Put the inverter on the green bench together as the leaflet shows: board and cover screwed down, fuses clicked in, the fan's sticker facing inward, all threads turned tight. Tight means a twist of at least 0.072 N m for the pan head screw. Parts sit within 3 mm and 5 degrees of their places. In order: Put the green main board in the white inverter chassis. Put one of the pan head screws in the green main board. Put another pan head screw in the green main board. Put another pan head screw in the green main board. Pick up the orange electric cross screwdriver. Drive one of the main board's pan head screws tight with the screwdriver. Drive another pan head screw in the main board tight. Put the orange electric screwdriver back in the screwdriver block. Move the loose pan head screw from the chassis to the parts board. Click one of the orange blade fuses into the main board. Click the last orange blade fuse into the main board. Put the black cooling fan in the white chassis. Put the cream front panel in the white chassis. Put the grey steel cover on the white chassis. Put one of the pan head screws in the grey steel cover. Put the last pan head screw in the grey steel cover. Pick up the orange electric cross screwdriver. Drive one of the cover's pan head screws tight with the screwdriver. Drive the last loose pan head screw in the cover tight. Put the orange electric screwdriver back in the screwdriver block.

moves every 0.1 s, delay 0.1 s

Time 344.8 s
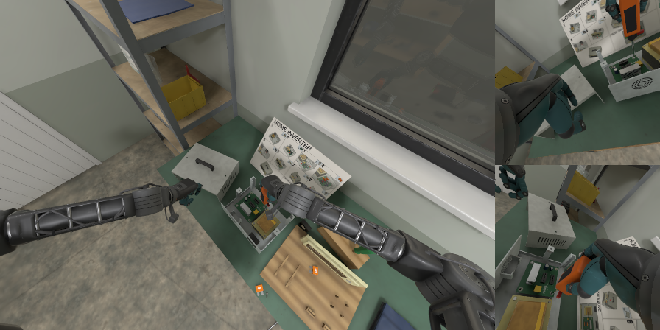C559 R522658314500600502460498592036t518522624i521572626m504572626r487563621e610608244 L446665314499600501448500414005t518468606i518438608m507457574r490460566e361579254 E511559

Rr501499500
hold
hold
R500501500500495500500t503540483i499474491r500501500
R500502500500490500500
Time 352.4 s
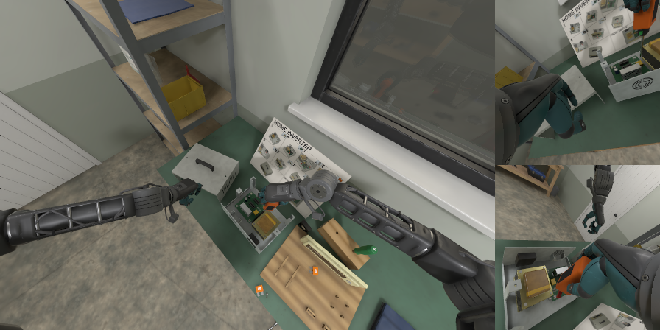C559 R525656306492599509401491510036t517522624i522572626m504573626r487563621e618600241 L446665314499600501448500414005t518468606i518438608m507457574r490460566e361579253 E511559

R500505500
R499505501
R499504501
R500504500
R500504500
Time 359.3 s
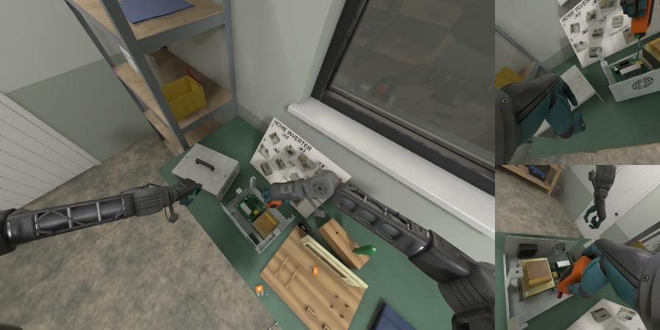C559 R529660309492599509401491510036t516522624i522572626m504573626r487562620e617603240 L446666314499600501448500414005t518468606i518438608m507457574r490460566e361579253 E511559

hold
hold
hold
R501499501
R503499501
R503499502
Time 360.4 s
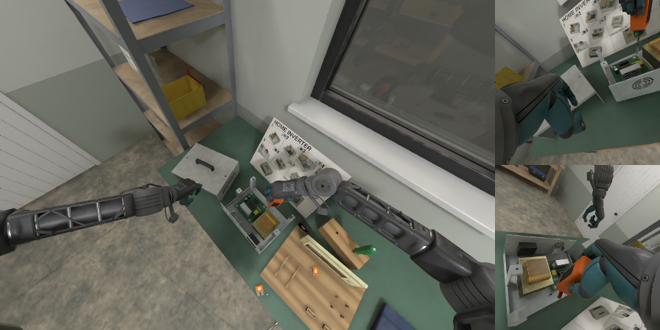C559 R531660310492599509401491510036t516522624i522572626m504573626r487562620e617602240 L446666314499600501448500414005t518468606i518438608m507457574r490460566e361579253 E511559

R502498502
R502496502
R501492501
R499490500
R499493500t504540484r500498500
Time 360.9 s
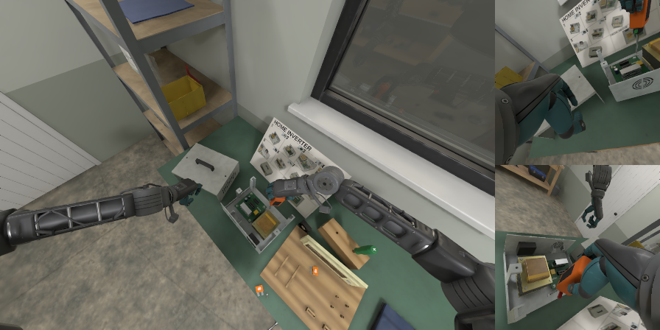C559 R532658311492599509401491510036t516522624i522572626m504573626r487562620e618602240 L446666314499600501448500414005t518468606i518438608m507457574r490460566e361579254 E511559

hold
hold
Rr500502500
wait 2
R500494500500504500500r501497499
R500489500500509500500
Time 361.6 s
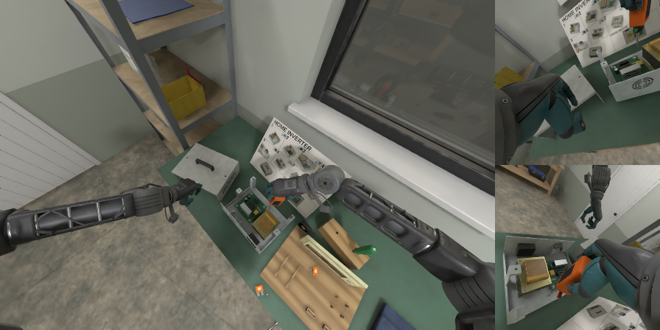C559 R532657311492599509401491510036t517522624i522572626m504573626r486563621e618601240 L446666314499600501448500414005t518468606i518438608m507457574r490460566e361579254 E511559

R503487499500514501500e510489493
R506487497499517501500
R511491496499518500500
R515495494499518500500
R517497493499518501500
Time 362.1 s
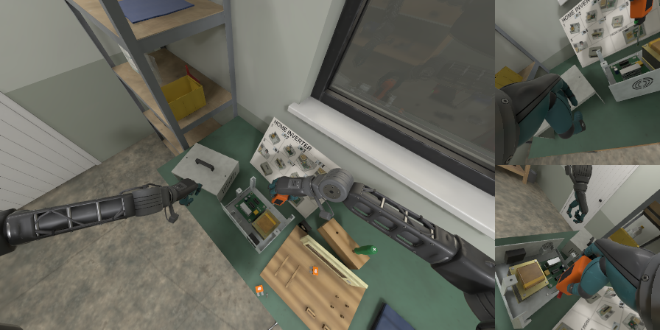C559 R534651310494599510407491534036t517522624i522572626m504573626r487562620e623597235 L446665314500600501448500414005t518468606i518438608m507457574r490460566e361579253 E511559

R518497492500518501500
R518497493500518501500
R517497493499518500500
R517497493499518500500
R518497493499518500500
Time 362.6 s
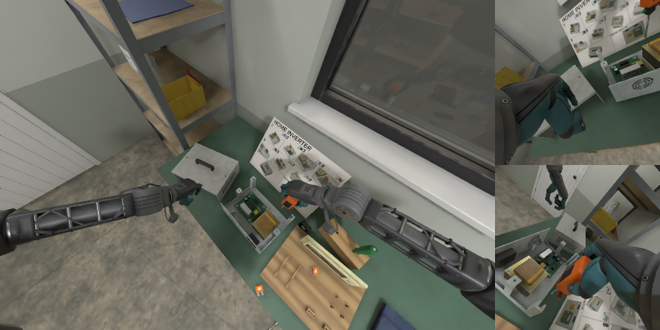C559 R544650306496599510423491563036t517522624i522572626m504573626r487562620e629594224 L446665314500600501448500414005t518468606i518438608m507457574r490460566e361579253 E511559

R518498493499518501500i499474491r500499500
R518497493500519501500
R518497493499519500500
R518497494499518500500r501500500
R517498494499518500500
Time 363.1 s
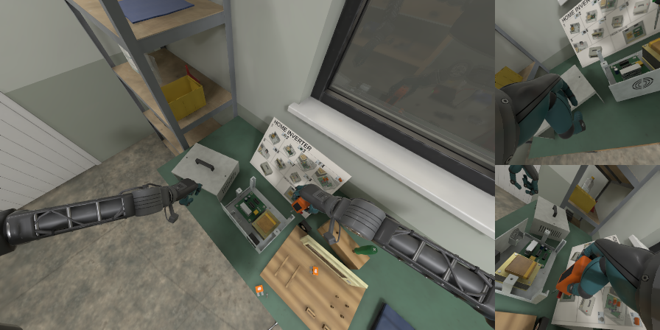C559 R554649302499600510449491586036t517522624i523572626m504573626r487562621e633593215 L446665314500600501448500414005t518468606i518438608m507457574r490460566e361579253 E511559

R518497493500518500500
R518498493499518500500
R518498493499518501500r500498500
R517497493499518501500
R518497493499519500500
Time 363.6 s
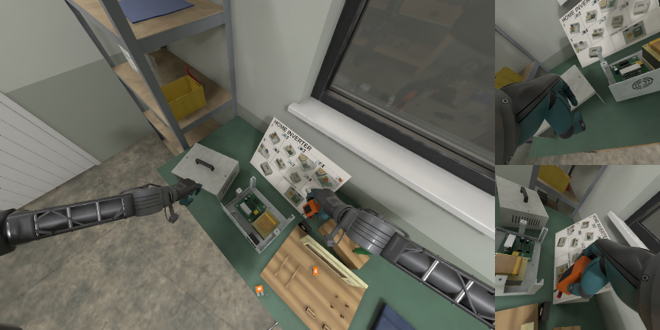C559 R563648298501600509480492598036t517522624i523572626m504573626r487563621e635592208 L446665314500600501448500414005t518468606i518438608m507457574r490460566e361579253 E511559

R518497493499519500500r500502500e501495496
R518497494499518500500
R518497494500518500500
R518498493499518500500r500497499
R518498493499518500500
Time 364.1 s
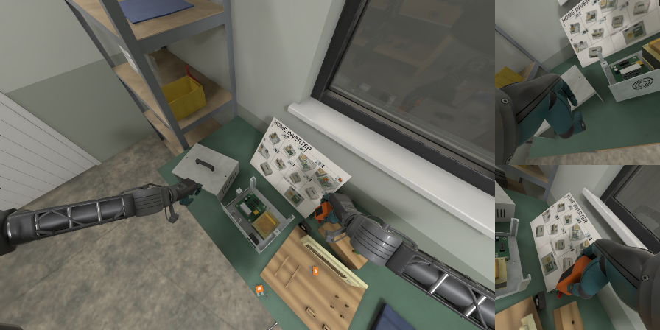C559 R573648294502600507515493599036t517522624i523572626m504573626r487563621e635590205 L446666314500600501448500414005t518468606i518438608m507457574r490460566e361579254 E511559

R518497493499518500500
R518498493499518500500r501500500
R518498493499518500500
R518497494499518500500
R518497494499518500500
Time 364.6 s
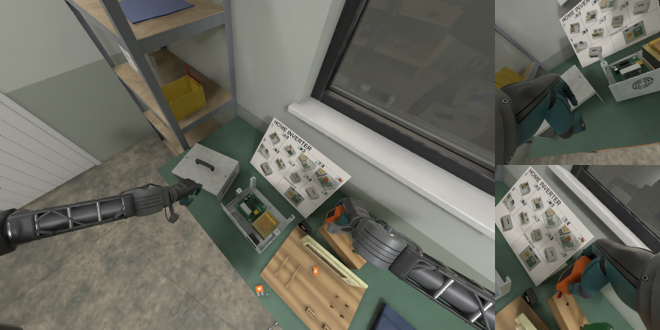C559 R582647290503600504547495588036t517522624i523572626m504573626r487562620e636589203 L446666314499600501448500414005t518468606i518438608m507457574r490460566e361579254 E511559

R518497494499518500500r500498500
R518498493499519500500
R518497493499518500500
R517497494499517500500r500503501
R515498495499515500500
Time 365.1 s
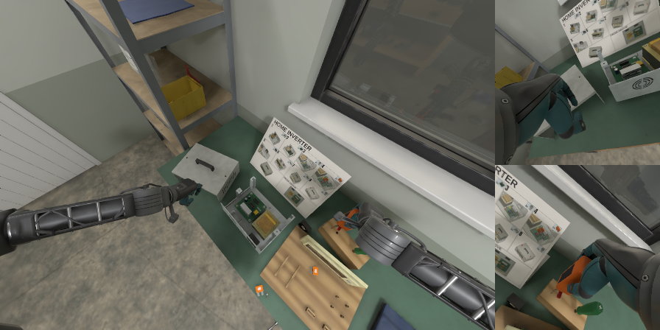C559 R592646287503600502573496568036t517522624i523572626m504573626r487562621e636589203 L446666314499600501448500414005t518468606i518438608m507457574r490460566e361579254 E511559

R511498496500511500500
R506498498500506500500r500500499
R502499499
Rt504540484r500498499
Rr500497499
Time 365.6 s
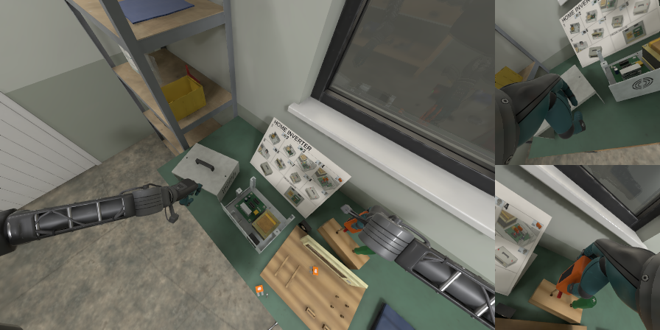C559 R597645285503600500584497554036t517522624i523572626m504573626r487563620e636589203 L446666314499600501448500414005t518468606i518438608m507457574r490460566e361579254 E511559

hold
hold
R500500500r500500501
R501502499
R501504498r500501501
R502504497r500504501
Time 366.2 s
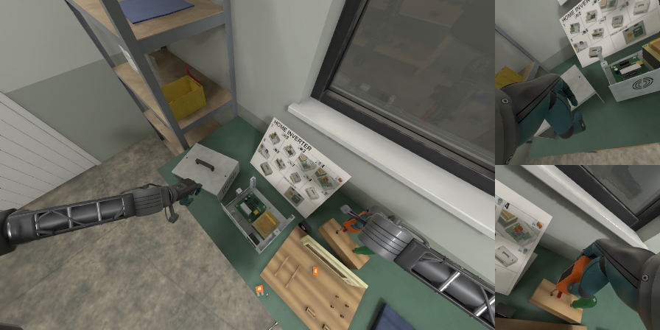C559 R597646285503600500584497555036t517522624i523572626m504573626r487562621e636589203 L446666314499600501448500414005t518468606i518438608m507457574r490460566e361579254 E511559

R502504498
R502504498
R501504498r501497499
R501504499r501495498
R500504500
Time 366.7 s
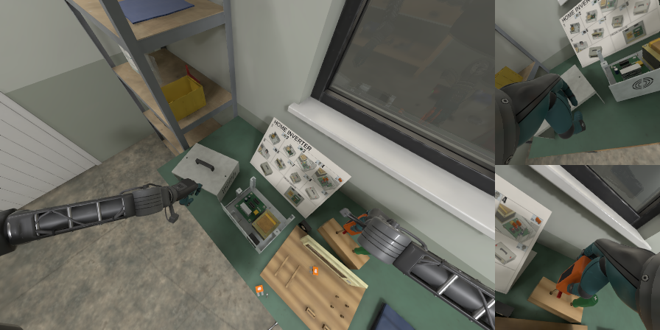C559 R598649283503600500584497555036t517522624i523572626m504573626r487564621e636589202 L446666314499600501448500414005t518468606i518438608m507457574r490460566e361579254 E511559

R500504500r500498499
R500503500
R500499500
hold
hold
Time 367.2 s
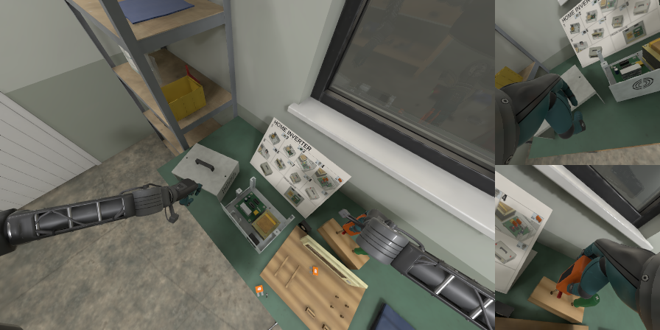C559 R598650283503600500584497555036t517522624i523572626m504573626r487562620e636590202 L446666314499600501448500414005t518468606i518438608m507457574r490460566e361579254 E511559

hold
hold
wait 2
R502497500
hold
R502499501
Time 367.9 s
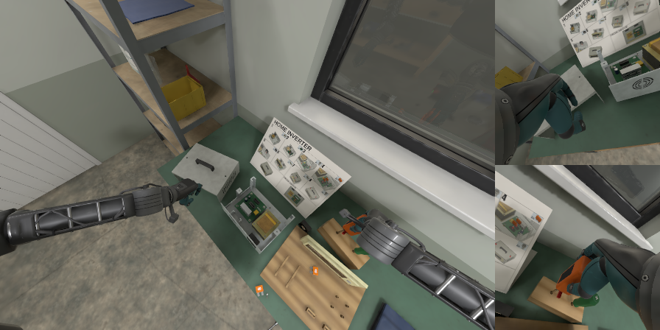C559 R598650283503600500584497555036t517522624i523572626m504573626r487562620e636590202 L446666314499600501448500414005t518468606i518438608m507457574r490460566e361579254 E511559

R501502501
R501504500
R500505500
hold
hold
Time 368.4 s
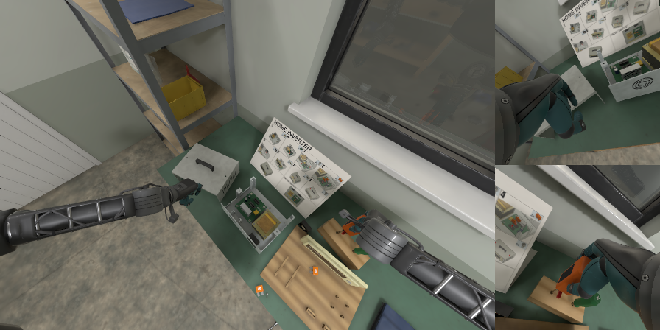C559 R598652283503600500584497555036t517522624i523572626m504573626r487562620e636590202 L446666314499600501448500414005t518468606i518438608m507457574r490460566e361579254 E511559

hold
R501509500
R500519500
R500523500
R500520500
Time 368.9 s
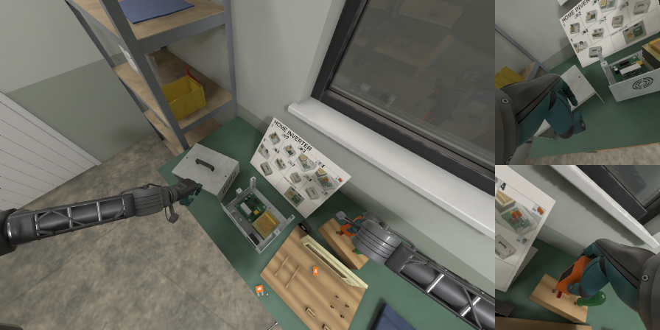C559 R598657283503600500584497555036t517522624i523572626m504573626r487562620e635592202 L446666314499600501448500414005t518468606i518438608m507457574r490460566e361579254 E511559

R501512500
R500504500
hold
hold
R501499500
R501501500
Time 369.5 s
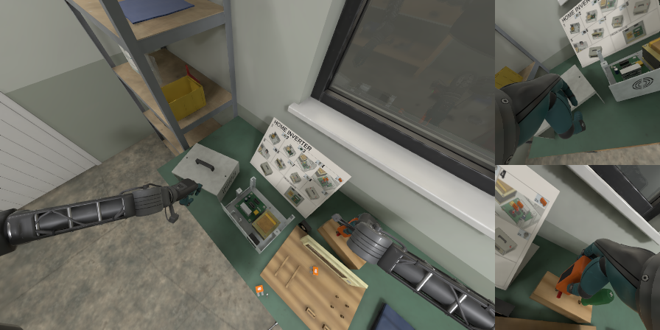C559 R598662283503600500584497555036t517522624i523572626m504573626r487562620e635594202 L446666314499600501448500414005t518468606i518438608m507457574r490460566e361579254 E511559

R501503500
R500505500
R500505500
R500505500
R500499500
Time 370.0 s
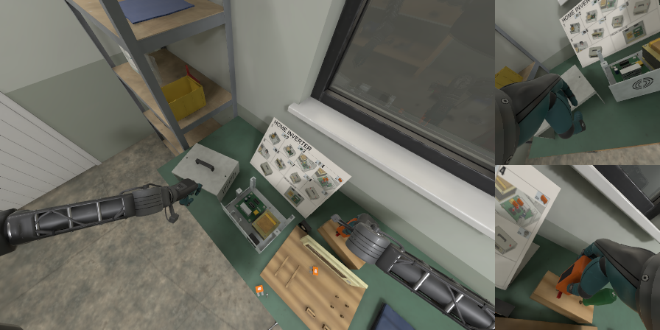C559 R598664284503600501584497555036t517522624i523572626m504573626r487562620e634595202 L446666314499600501448500414005t518468606i518438608m507457574r490460566e361579254 E511559

hold
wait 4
R500500500t502525493i498484496m500491498
Rt500504500i500497500m500498500r500499500
Rt500498500i500502500m500502500r500502500
Rt500497500i501504500m500504500r500504500
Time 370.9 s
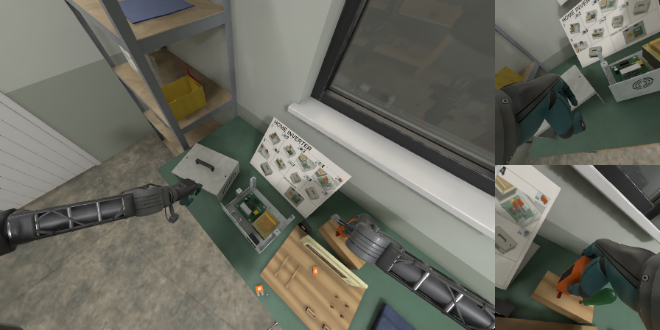C559 R598664284503600500584497555037t517521624i522573626m504573626r487562620e634595203 L446666314499600501448500414005t518468606i518438608m507457574r490460566e361579254 E511559

Rt500492499i500508499m500508499r500513500
Rt499484499i499515499m500514499r499523501
Rt498489500i499509500m500508500r501519501
Rt498495500i499504500m500503500
Rt499501500i499499500
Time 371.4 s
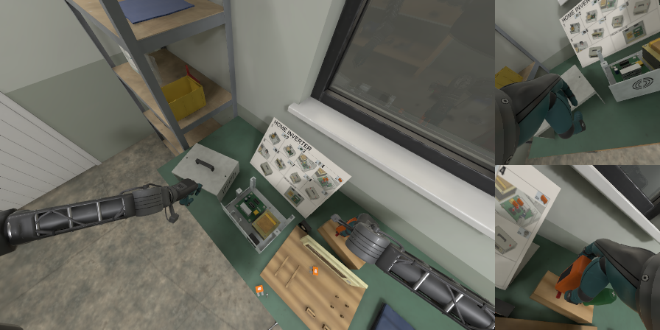C559 R598664284503600500584497555065t516507624i522587625m504586626r486583621e634595203 L446666314499600501448500414005t518468606i518438608m507457574r490460566e361579254 E511559

Ri499499500
hold
hold
R500492500
R500484500
R501480500
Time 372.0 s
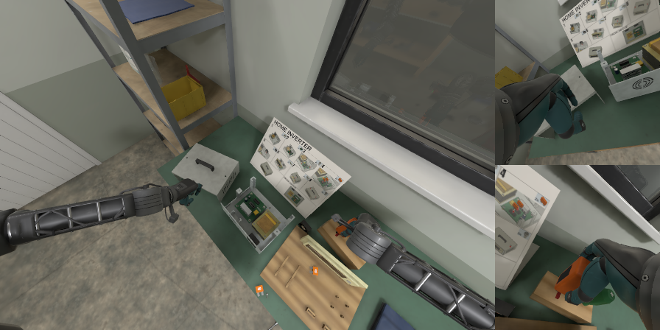C559 R598661283503600501584497555063t515508624i521585625m504585626r488586621e635594202 L446666314499600501448500414005t518468606i518438608m507457574r490460566e361579254 E511559

R501478500
R500470500
R500466500
R500476500
hold
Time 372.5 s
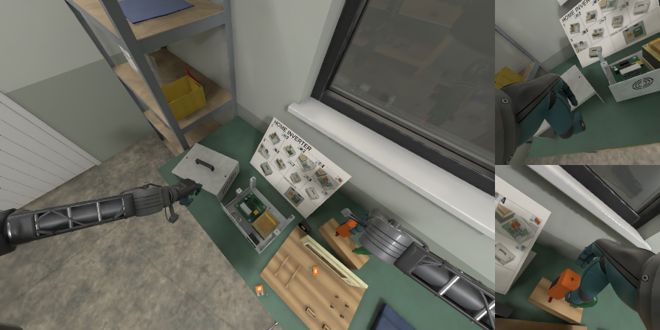C559 R598647283503600501584497555063t515508624i521585625m504585626r488586621e636590201 L446666314500600501448500414005t518468606i518438608m507457574r490460566e361579254 E511559

R500499500
hold
hold
Rt499498501i499503501m500495498r500499500
Rt500492501i498510501m500481489r500484496
Rt500486500i496516499m501463470r501461478
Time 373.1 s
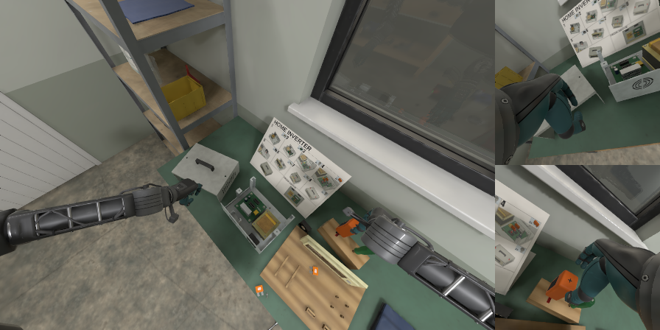C559 R598646283503600500584497555064t515506624i520588626m504582624r488585621e636589201 L446666314499600501448500414005t518468606i518438608m507457574r490460566e361579254 E511559

Rt500484498i495515497m502466456r502459459
Rt500488498m502481463r502474456
Rm501495480r502491471
Rm500499493
Ri500501500r500499494
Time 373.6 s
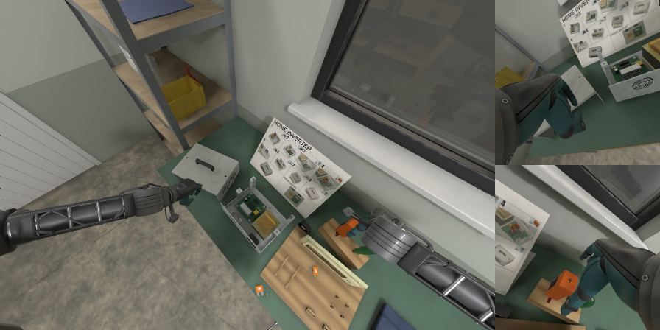C559 R598646283503600500584497555072t515488623i515605623m506544576r490540572e636589201 L446666314499600501448500414005t518468606i518438608m507457574r490460566e361579254 E511559

Rr500501495
hold
hold
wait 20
R499501501t500503501i500498501
R493503504500496501500t500516501i500483499
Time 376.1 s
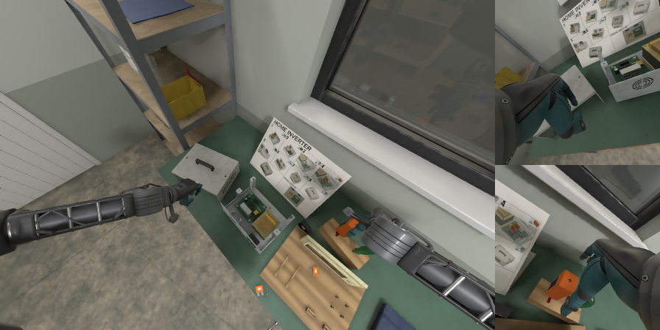C559 R598646283503600500584497555072t515488623i515606623m506543574r490540566e636589201 L446666314499600501448500414005t518468606i518438608m507457574r490460566e361579254 E511559

R486507508500492503500t500516500i500482499
R479511513501488504500t500513497i500486495
R473513517501484505500t500509492i501487483
R470514518501483506500t501511485i501489485
R470514518501483506500t501509486i501491490
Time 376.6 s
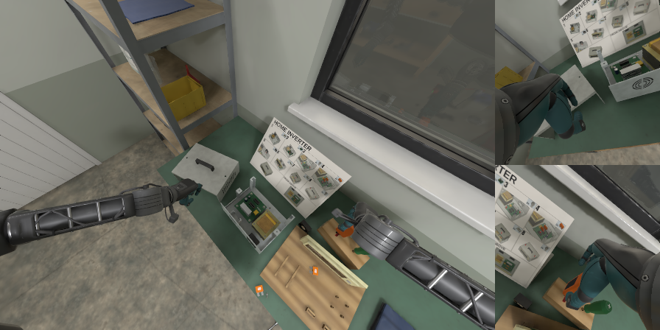C559 R588651290497600501571502570038t515509619i516579613m506543574r490540566e635593204 L446666314499600501448500414005t518468606i518438608m507457574r490460566e361579254 E511559

R471515517501482506500t501511490i501491498e495508512
R471515518501482506500t501511496i501489500
R471514518501483506500t501510499i501495500
R470514518501483506500t501507500i501498500
R471514518501483506500t500501499i501495498m500500499r500500499
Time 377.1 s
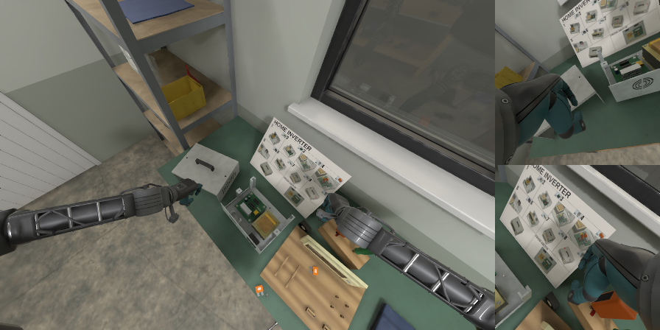C559 R572659299486599499545507589016t517525607i517567608m506543574r490540566e632599211 L446666314499600501448500414005t518468606i518438608m507457574r490460566e361579254 E511559

R471514518501483506500t500497500i500497500m500501500r500500501
R471515518501483506500t500501500m500500501r500500501
R471515518502482506500t500503500m500500501
R471514519502482506500t500504500
R471514519501483506500t500506498i501493497m500500498r500500498e488508520
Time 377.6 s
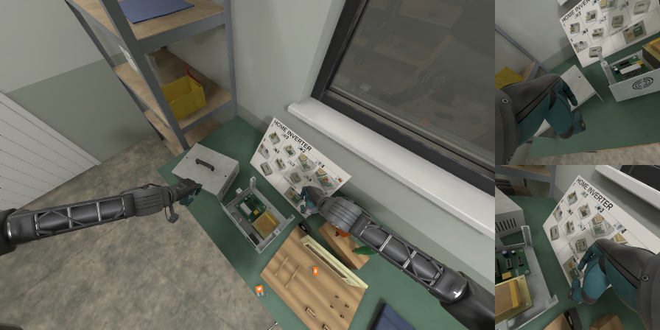C559 R556667309477597495513508599012t517528606i518565608m506543575r490540566e626606219 L446666314499600501448500414005t518468606i518438608m507457574r490460566e361579254 E511559

R471515518501483506500t500501500i500500499m500500499r500500499e487507522
R472515517501483506500i500501500
R474518513501483506500m500500501r500500501
R476521509501483506500
R479526503501483506500
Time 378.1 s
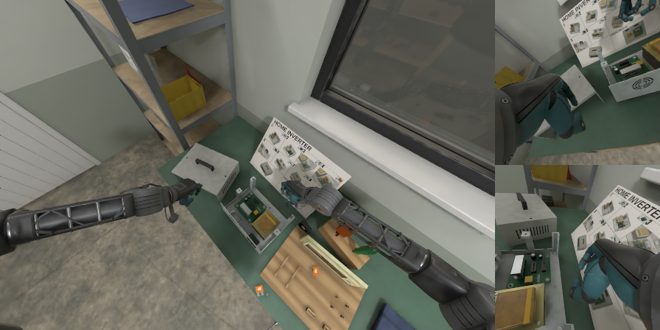C559 R540675317469594487480507598010t517529606i518564607m506543574r490540566e619610231 L446665314499600501448500414005t518468606i518438608m507457574r490460566e361579253 E511559

R483529499501483505500
R486532495501483505500
R487533493501483506500
R489529493501486505500
R492521494501489504500
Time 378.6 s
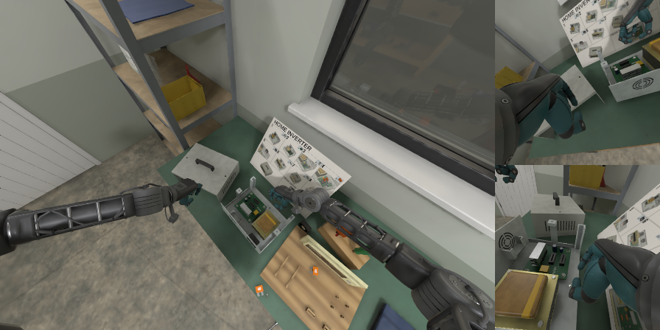C559 R532691315465591478451502587010t517529606i518564607m506543574r490540566e611616236 L446665314499600501448500414005t518468606i518438608m507457574r490460566e361579253 E511559

R496511497
R499503499
R500500500
hold
hold
hold
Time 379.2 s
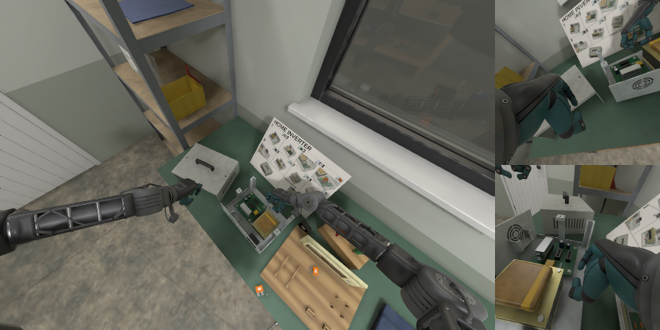C559 R530695314465591476445500583010t517529606i518564607m506543574r490540566e608619237 L446665314499600501448500414005t518468606i518438608m507457574r490460566e361579253 E511559

R502504498
R503509497
R504511496
R503509496
R503506497
hold
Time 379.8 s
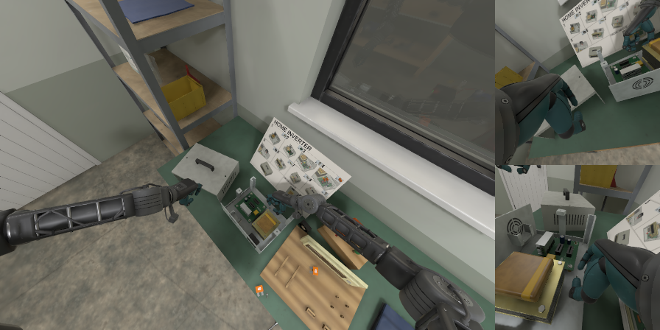C559 R531699313465591477445500583010t517529606i518564607m506543574r490540566e607621235 L446665314499600501448500414005t518468606i518438608m507457574r490460566e361579253 E511559

hold
hold
R500501501
R499503502
R498505502
R497505502
